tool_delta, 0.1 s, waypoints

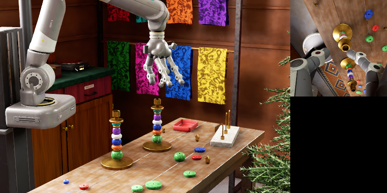R 48 387 1921, 0 100 0, 57 0 -82, 40, tips 0 -33 176, 30 125 157, 0 30 178, -30 125 157. Camera 669, 0 23 97, 100 0 0

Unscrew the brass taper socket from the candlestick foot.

R493511511500500518499t500500500i500500500m500500500r500500500
